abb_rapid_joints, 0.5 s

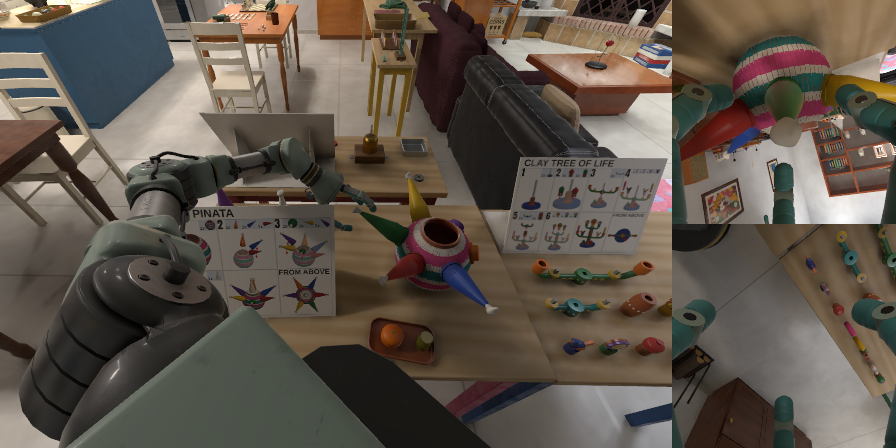R joints 122 23 -119 64 -94 111 -159, 591 -203 465, -1 0 -100, 91 -41 0, 110, tips 0 -63 147, 55 31 147, -54 31 147. L joints 39 67 -51 79 -74 63 11, 529 385 178, 40 -66 -63, 77 61 -16, 85, tips 0 51 147, 44 -25 147, -44 -26 147. Torso joints 445. Base. Head 43 47. Camera 84 57 721, 50 46 -73, 68 -73 0
T_ROB_R: MoveAbsJ [122.0,23.1,-118.5,63.6,-93.8,111.2,-158.7], vmax, fine, tool0;
T_ROB_R: g_MoveTo 109.6;
T_ROB_R: Set_thumb [0.0,-63.1,146.6];
T_ROB_R: Set_index [54.8,31.0,146.9];
T_ROB_R: Set_middle [-54.1,31.2,146.8];
T_ROB_L: MoveAbsJ [39.4,66.9,-50.6,78.9,-73.6,62.6,10.8], vmax, fine, tool0;
T_ROB_L: g_MoveTo 85.1;
T_ROB_L: Set_thumb [0.0,50.7,146.9];
T_ROB_L: Set_index [43.6,-24.7,147.2];
T_ROB_L: Set_middle [-43.9,-25.7,147.4];
Set_torso [445.5];
Set_base [0.0,0.0,0.0];
Set_head [42.9,46.9];

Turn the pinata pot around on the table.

T_ROB_R: MoveAbsJ [121.9,23.1,-118.6,63.3,-93.8,111.2,-158.9], vmax, fine, tool0;
T_ROB_R: g_MoveTo 110.2;
T_ROB_R: Set_thumb [0.0,-63.7,146.5];
T_ROB_R: Set_index [54.7,30.8,146.8];
T_ROB_R: Set_middle [-54.5,30.8,146.7];
T_ROB_L: MoveAbsJ [61.6,56.2,-64.1,77.9,-97.8,82.9,2.4], vmax, fine, tool0;
T_ROB_L: g_MoveTo 123.5;
T_ROB_L: Set_thumb [0.0,69.7,145.9];
T_ROB_L: Set_index [60.4,-34.5,146.9];
T_ROB_L: Set_middle [-60.7,-35.5,147.1];
Set_base [-0.1,0.1,0.0];
